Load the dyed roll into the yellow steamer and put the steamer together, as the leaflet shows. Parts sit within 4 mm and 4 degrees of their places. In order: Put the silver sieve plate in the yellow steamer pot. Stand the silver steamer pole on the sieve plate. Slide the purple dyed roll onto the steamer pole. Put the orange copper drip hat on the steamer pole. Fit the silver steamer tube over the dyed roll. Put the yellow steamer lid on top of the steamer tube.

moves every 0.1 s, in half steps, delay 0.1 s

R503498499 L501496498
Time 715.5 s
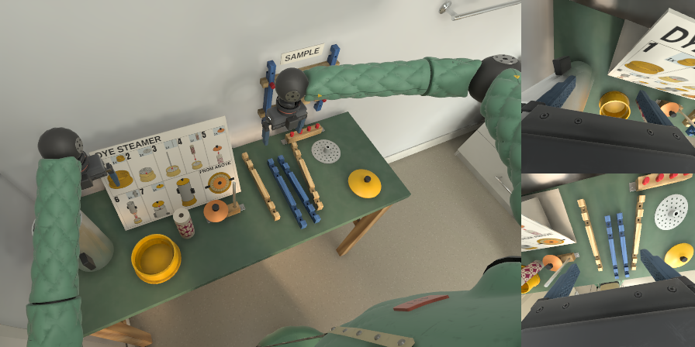C558 R531698410500600500589500546110e656624402 L395708361500600500589500546110e416689241

B500497501
B499489505
B498478511
B497466516
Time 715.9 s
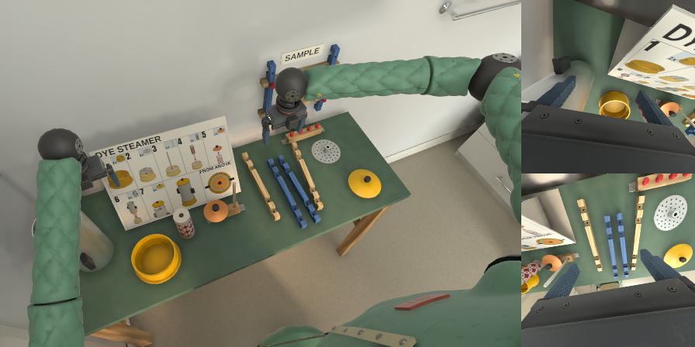C558 R531698411500600500588500547110e658624405 L396708359500600500588500547110e420689240

B497457519
B497451521
B497445524
B497445525
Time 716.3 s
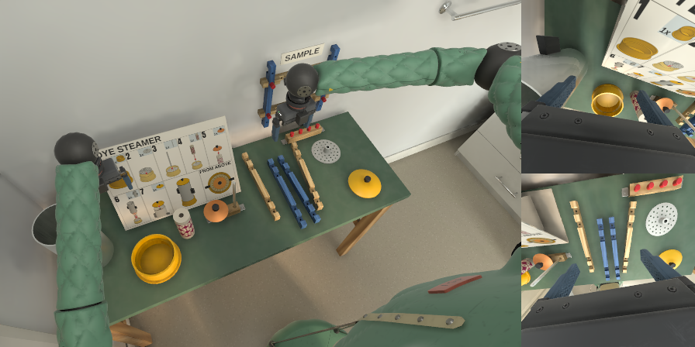C558 R541698418500600500585500553110e666624418 L410707356500600500585500553110e439689239

B496444526
B496448523
L500498496 B497452521
B497460518
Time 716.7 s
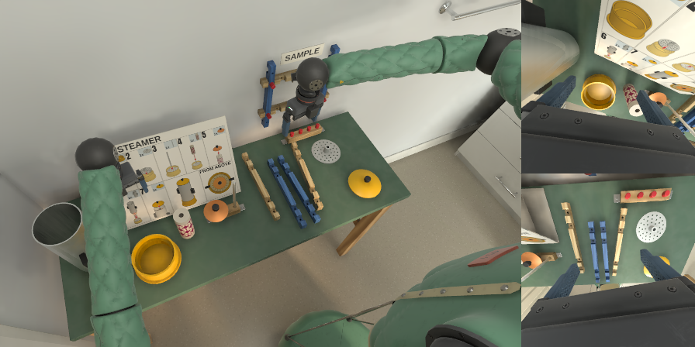C558 R547698423500600500581500559110e672624433 L420708354500600500581500558110e459689238

B498469514
B499480508
hold
R496496494
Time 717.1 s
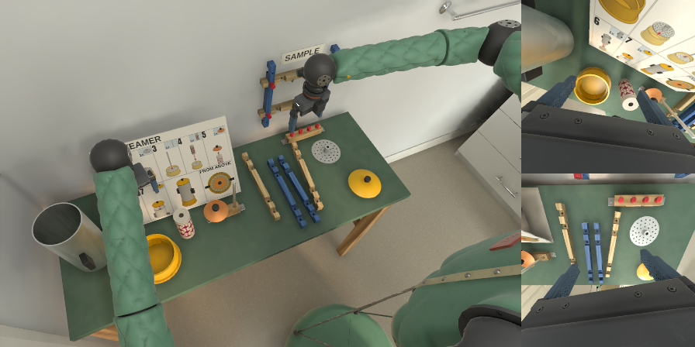C558 R551698426500600500579500561110e674624440 L426708354500600500579501561110e467689239

hold
hold
hold
hold
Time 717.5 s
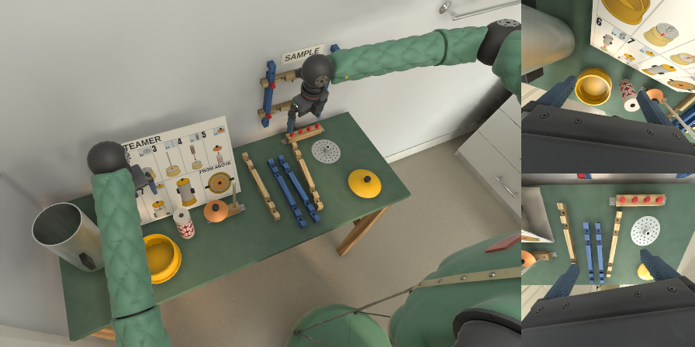C558 R549697425500600500579500561110e675624439 L424708353500600500580500561110e467689239

hold
hold
hold
hold
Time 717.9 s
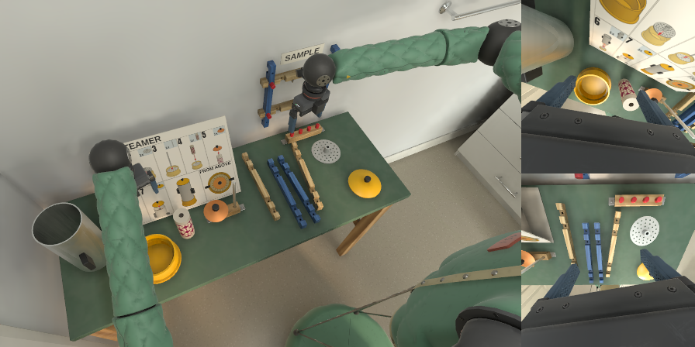C558 R550698426500600500579500561110e675624440 L425708353500600500580500561110e467689239

R516512504500502500460 L491488475500502500472e475472483
R532530511500506500460 L482476451500506500500e449442446
R550550521500508500460 L469466426502508501500e443430424
R557560524500508500467 L464462411500508500500e463446423
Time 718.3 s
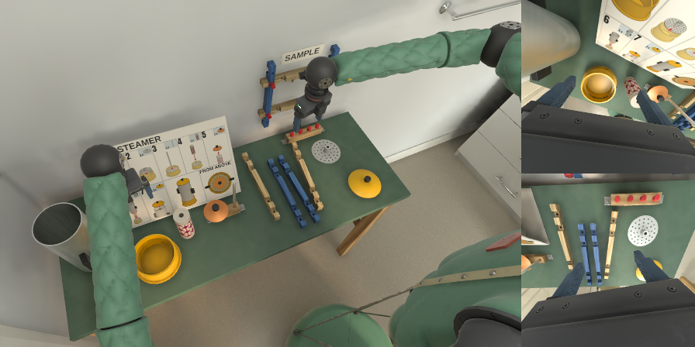C558 R557706429500600500582500557070e680626438 L420703342499600500582500557110e459679226

R565572530500510500500 L459460398501510498500
R574584536500514500500 L452454388500512500500
R579588538502514501500 L448454382500512500500
R578588537502514501500 L450452383500514500500
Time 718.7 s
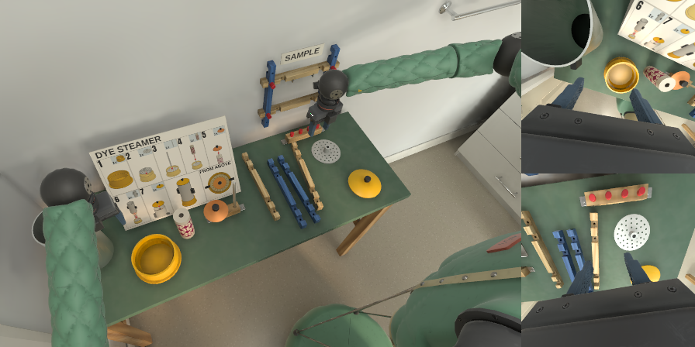C558 R570721435500600500586500550056e692631435 L410696321500600500586500551082e455669205

R575588534500512500500 L451454381498514499500
R564582529500512500500 L452456388498512499500
R545566521502510501500 L462462410500508500500e494442439
R527550514500506500500 L475472435500506500500e489440454
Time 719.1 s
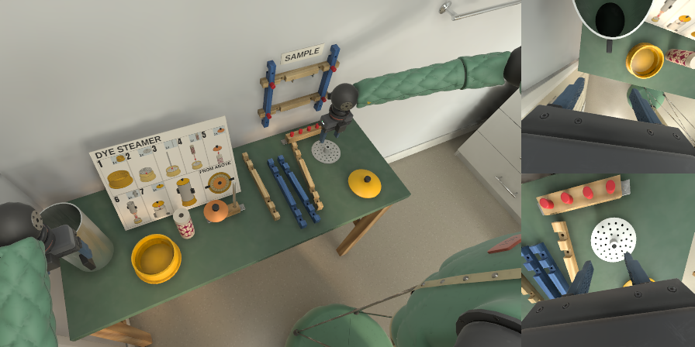C558 R583739441500600500590500543056e700636431 L400687299500600500590500543082e453655186

R515532506500504500500 L485482459500504500500e488450473
R506516502 L492492479e492476494
R504506502 L499494491
hold
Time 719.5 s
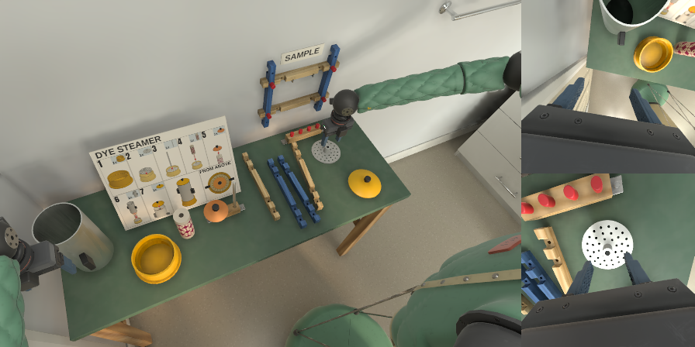C558 R585744442500600500591500541056e700637431 L397685293500600500591500541082e452646179

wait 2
R503496499
hold
R504496500 L505496498
R504496500 L505494498
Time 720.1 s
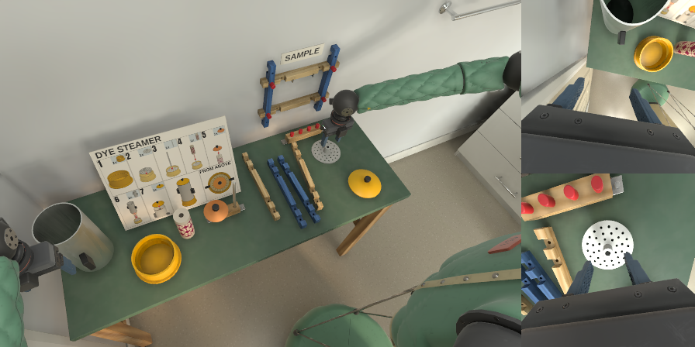C558 R585744442500600500591500541056e701637431 L397685293500600500591500541082e452646179

R504496500 L505494498
hold
hold
R502516501
R502534501
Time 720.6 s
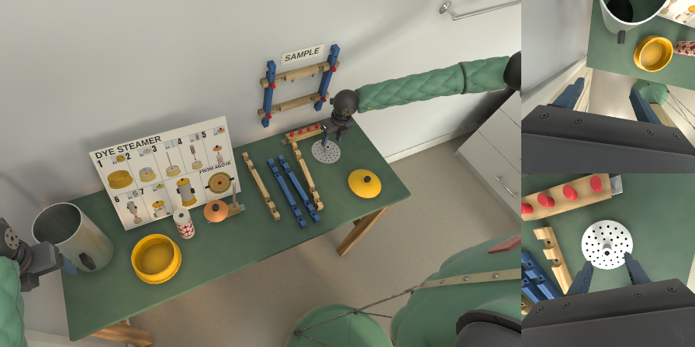C558 R585744442500600500591500541056e700638431 L398685293500600500591500541082e452646179

R502548501
R501548498499500502500
R501538498
R503526499
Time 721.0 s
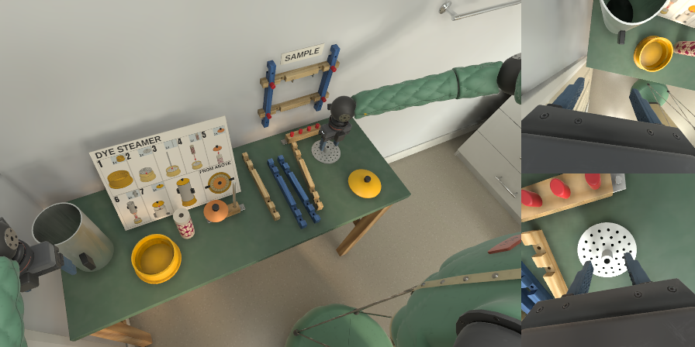C558 R585754442500600499591500541056e698642430 L398685293500600500591500541082e452646179

R504516500
R503508499502500501460
R502502501500500500460
R502498501500500500460
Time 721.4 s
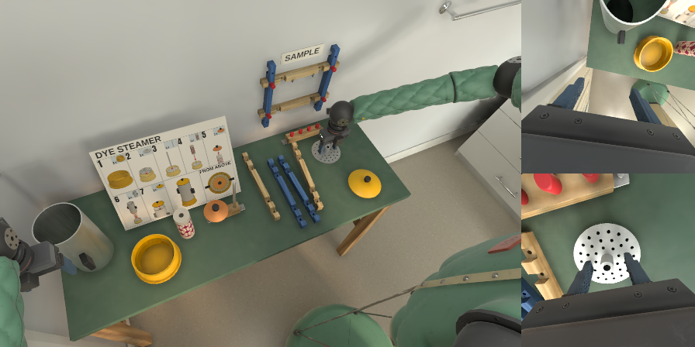C558 R585757443500600500591500541056e697644430 L398685293500600500591500541082e452646179

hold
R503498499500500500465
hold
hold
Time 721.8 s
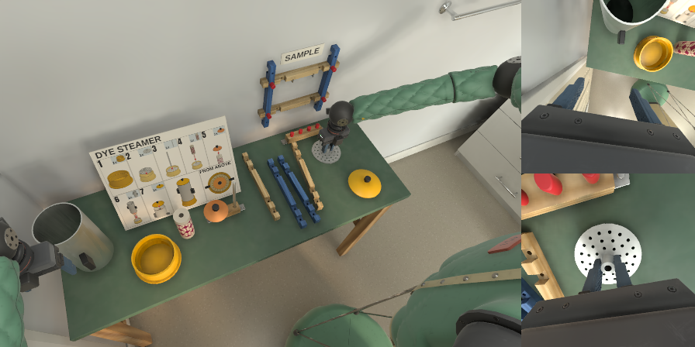C558 R585757443500600500591500541021e697644430 L398685293500600500591500541082e452646179

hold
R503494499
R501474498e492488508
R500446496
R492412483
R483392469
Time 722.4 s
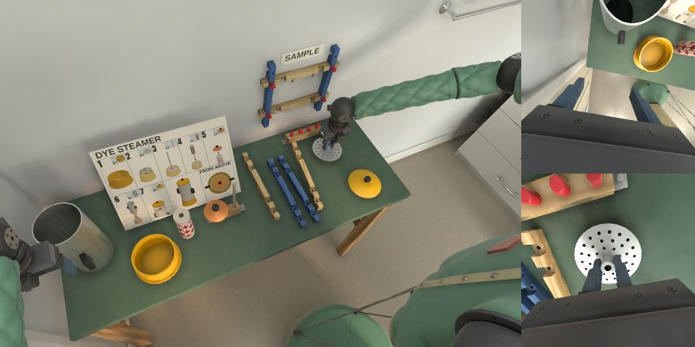C558 R584747441500600500591500541022e699639431 L398685293500600500591500541082e452646179

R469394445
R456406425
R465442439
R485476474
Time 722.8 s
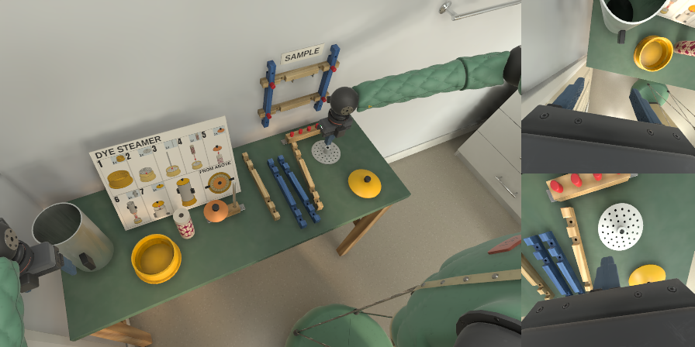C558 R576728428500600500591500541000e697634433 L397685293500600500591500541082e452646179

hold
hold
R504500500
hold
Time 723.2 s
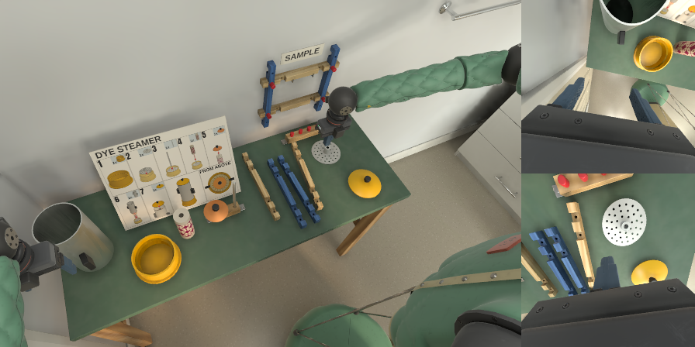C558 R576728428500600500591500541000e697634433 L398685293500600500591500541082e452646179

hold
R512512514500500500540 L503496499
R523528532500500500540
R537548551500500500540
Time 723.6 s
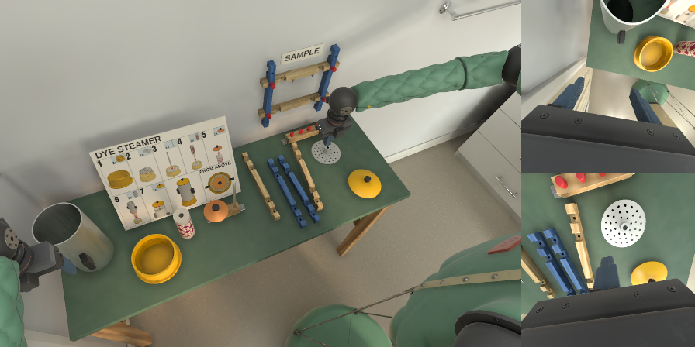C558 R579732433500600500591500541029e698635432 L398685293500600500591500541082e452646179

R540556558502500501537
R536550548
R522534529
R512522514
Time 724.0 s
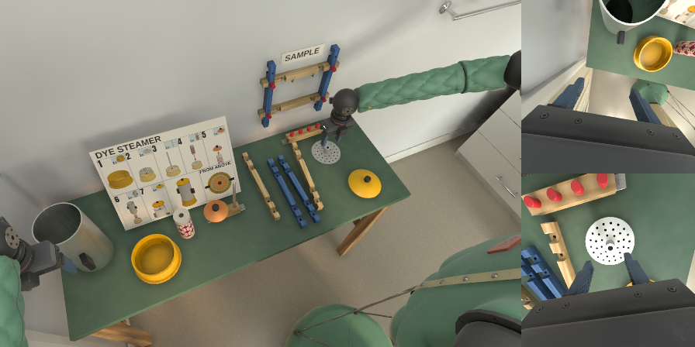C558 R585742441500600500591500541056e701637431 L398684293500600500591500541082e452646179

R505512504
hold
hold
hold
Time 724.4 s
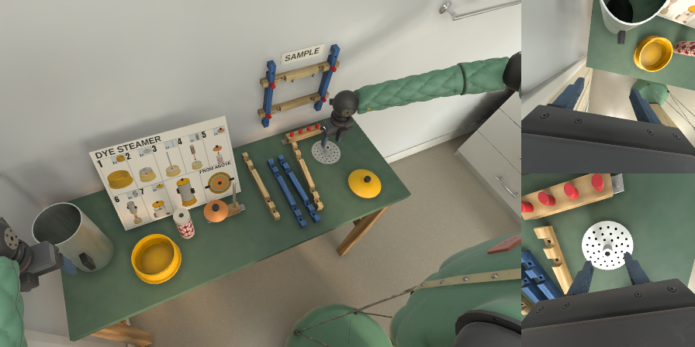C558 R585744442500600500591500541056e701638431 L398685293500600500591500541082e452646179

hold
hold
R502516501499500502500
R502536501
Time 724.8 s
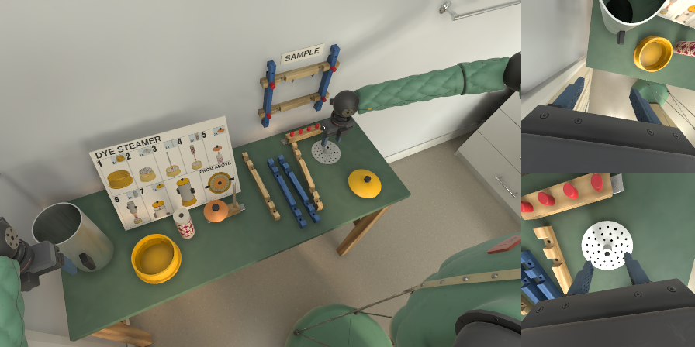C558 R585746442500600500591500541056e701638430 L398684293500600500591500541082e452646179

R503548499
R503546499
R502538501500500500500
R503528499
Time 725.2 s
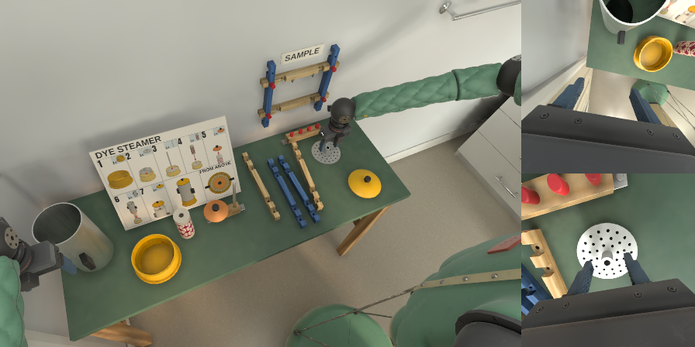C558 R585755442500600500591500541056e698643430 L398685293500600500591500541082e452646179

R503516499
R503508499500500500460
R503502499500500500460
R503498499500500500460
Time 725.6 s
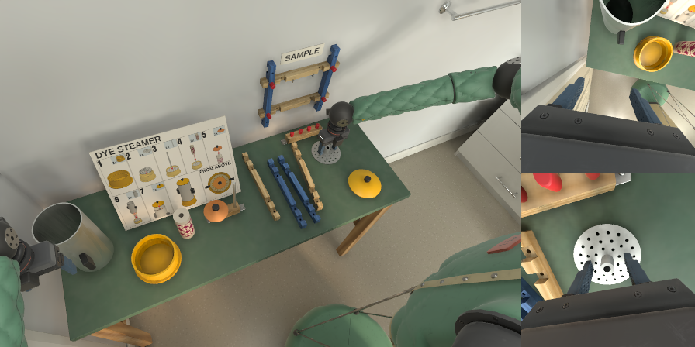C558 R585758442500600500591500541026e697644429 L398684293500600500591500541082e452646179

R502498501500500500463
hold
hold
R503492499
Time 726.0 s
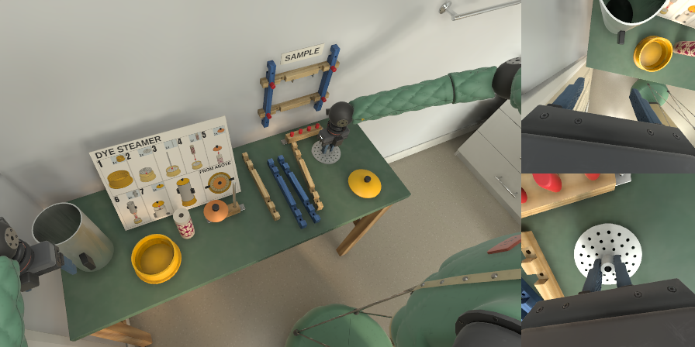C558 R585758442500600500591500541021e697644429 L398685293500600500591500541082e452646179

R503472497
R500446496
R494412484e502466512
R483390469e498460514
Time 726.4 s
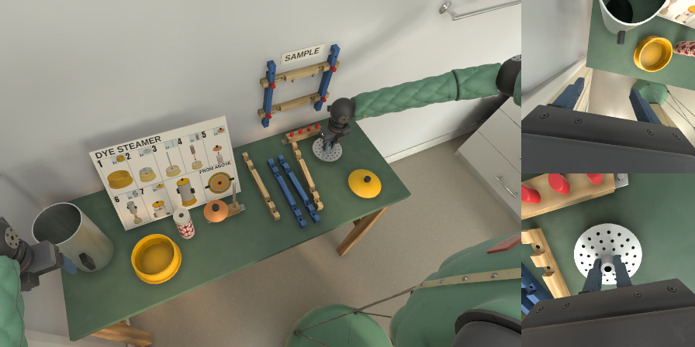C558 R584744440500600500591500541021e700640430 L398684293500600500591500541082e452646179

R469392445e486470513
R456404425e470484513
R443426408e451498514
R438446400e435510514
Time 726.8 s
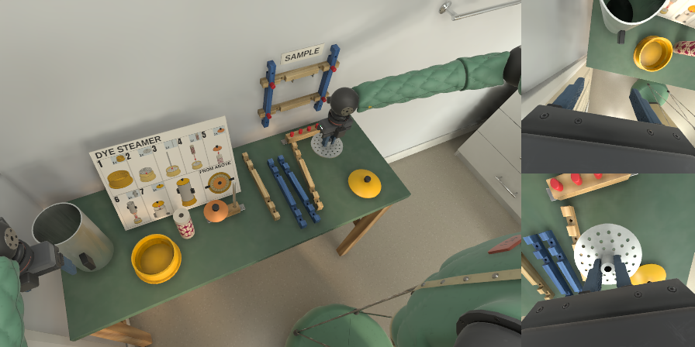C558 R573726423500600500591500541021e696635433 L398684293500600500591500541082e452646179

R435460392e424518511
R436474390e414526507
R433484387e404530505
R435492388
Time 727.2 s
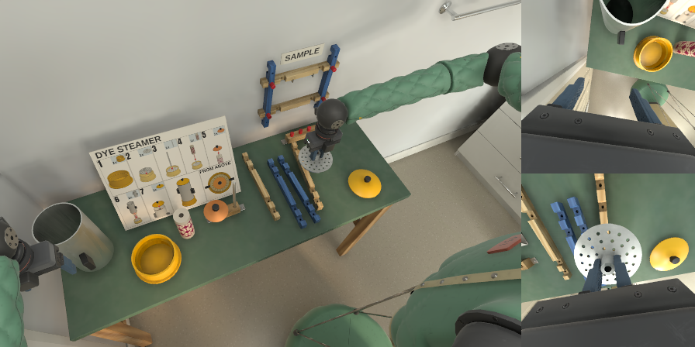C558 R560722403500600500591500541021e680639435 L398685293500600500591500541082e452646179

R433496387
R433502387
R433508387499500502500
R432510389
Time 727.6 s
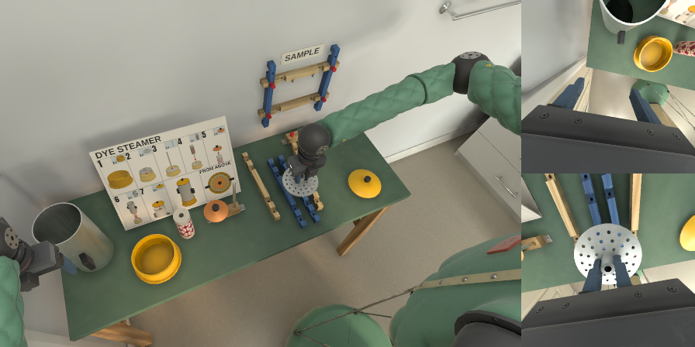C558 R543723376500600500591500541021e658648433 L398685293500600500591500541082e452646179

R430510388
R428510389
R429512396
R425512396
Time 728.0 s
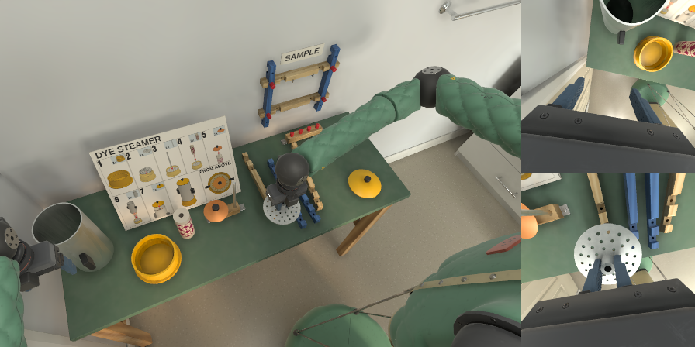C558 R527726353500600500591500541021e633657425 L398685293500600500591500541082e452646179

R420510401
R416510401
R411512403
R407512413
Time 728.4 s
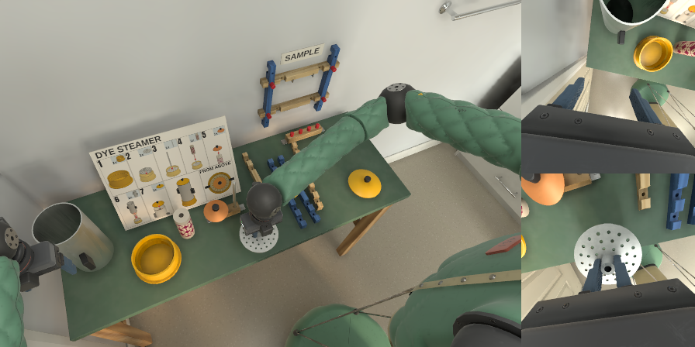C558 R507729333500600500591500541021e609663413 L398685293500600500591500541082e452646179

R398512422
R393510435e396514419
R383510453e399508416
R378510474e404498418
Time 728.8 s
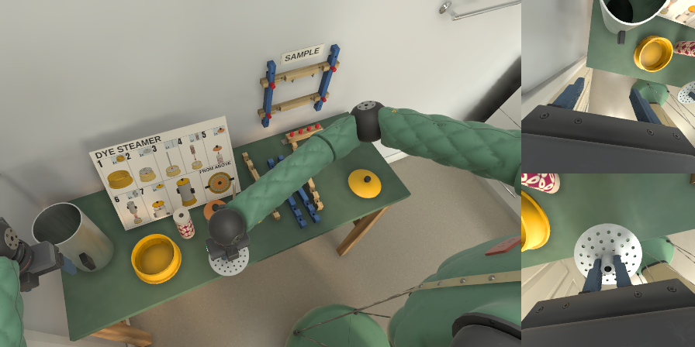C558 R487732321500600500591500541021e587665397 L398685293500600500591500541082e452646179

R374510499e409488422
R376510517e415484423
R383508524e422482423
R392506524e424480422
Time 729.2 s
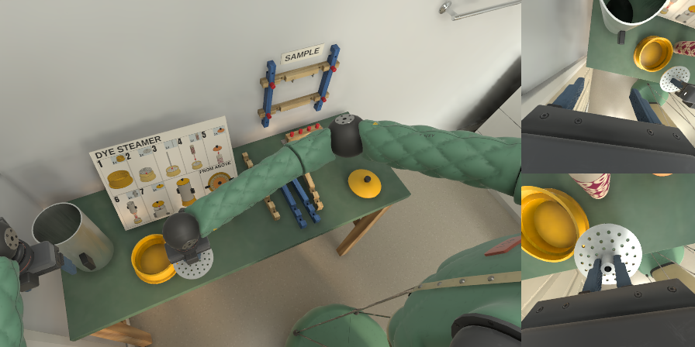C558 R456736323501600499591500541021e570662382 L398685293500600500591500541082e452646179

R420502518e439486433
R449500513e458490450
R474498511
R490498509
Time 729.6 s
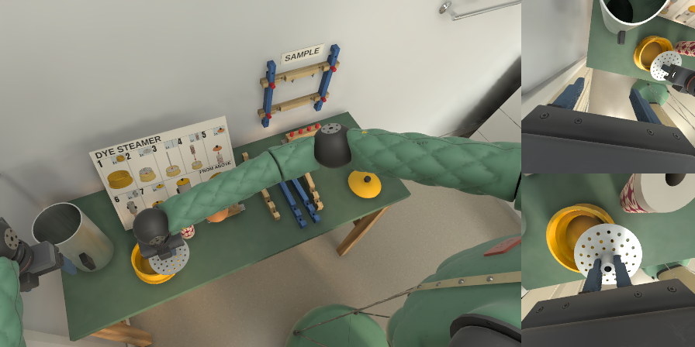C558 R446737325500600499591500541021e562659374 L398685293500600500591500541082e452646179

R498496504
hold
hold
hold
hold
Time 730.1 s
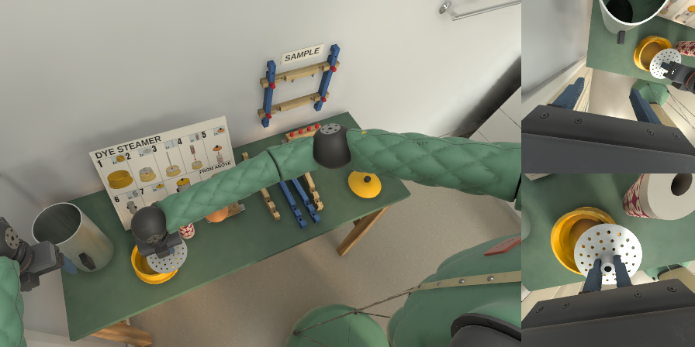C558 R446737325500600499591501541021e562659374 L398685293500600500591500541082e452646179

hold
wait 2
R503496499
R496496498
R483498499
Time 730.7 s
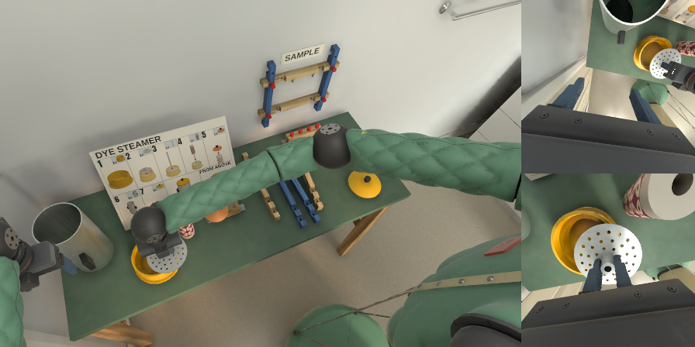C558 R445737325500600499591501541021e562659373 L398684293500600500591500541082e452646179

R471498501
R466498503
R467498501
R471504503
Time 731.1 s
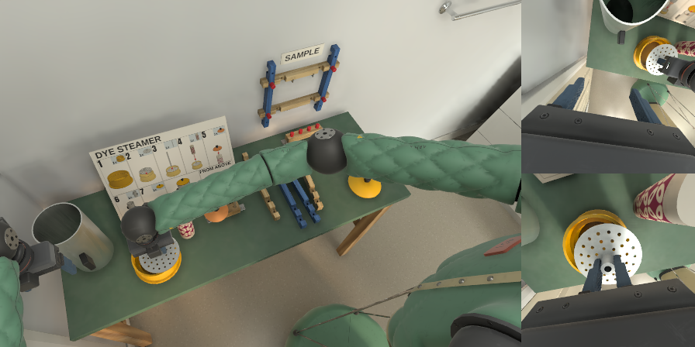C558 R437738326500600499591500541021e557657367 L398685293500600500591500541082e452646179

R478508500
R491512501
R500514500
R504514502
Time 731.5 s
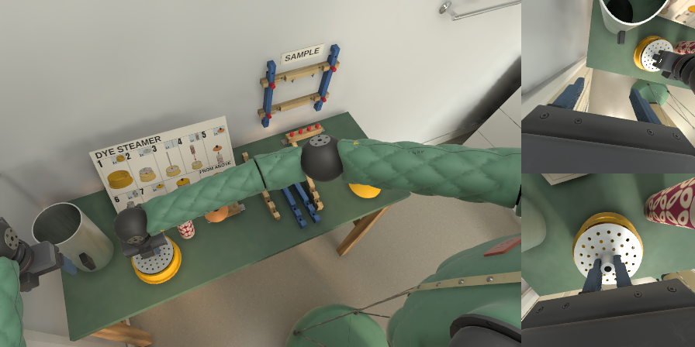C558 R434742326500600499591501541021e554657362 L398685293500600500591500541082e452646179

R504516500
R503522499
R503522499
R503514499
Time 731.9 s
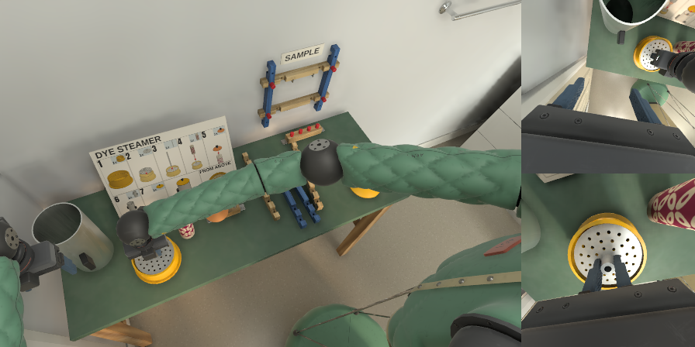C558 R434746326500600499591500541021e554659360 L398685293500600500591500541082e452646179

R504504500
R504500500
hold
hold
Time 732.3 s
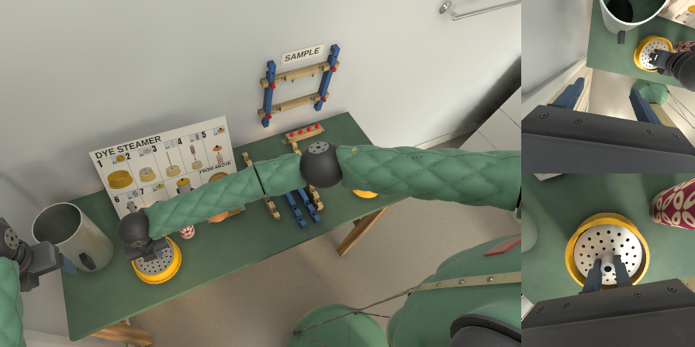C558 R434748326500600500591500541021e554660359 L398684293500600500591500541082e452646179

hold
R503498499500500500521
hold
hold
hold
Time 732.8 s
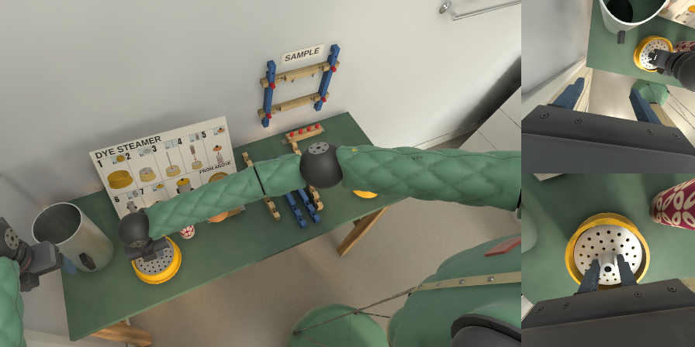C558 R434748326500600500591500541042e554660359 L398685293500600500591500541082e452646179

hold
hold
R504484500
R504460500
R508434501
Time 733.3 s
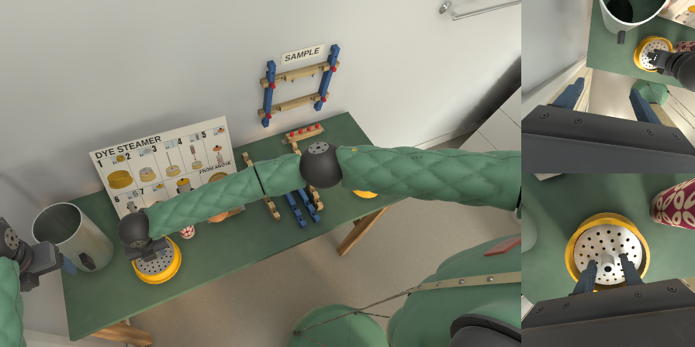C558 R434746326500600500591500541042e554658361 L398685293500600500591500541082e452646179

R514412508e497474523
R528400521e510474543
R548396536
R567404552
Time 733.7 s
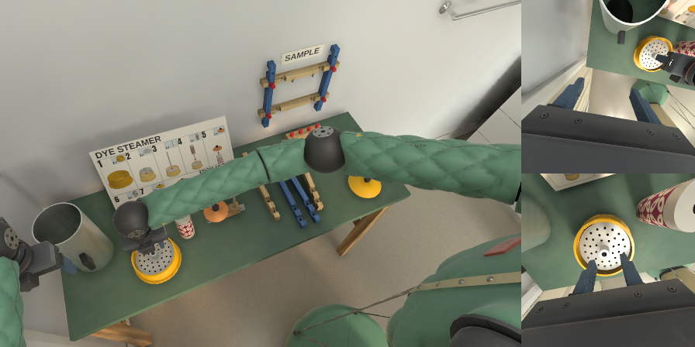C558 R440725330499600500591501541042e559653375 L398685293500600500591500541082e452646179

R580412562
R588422568
R592436570e565490578
R595444573
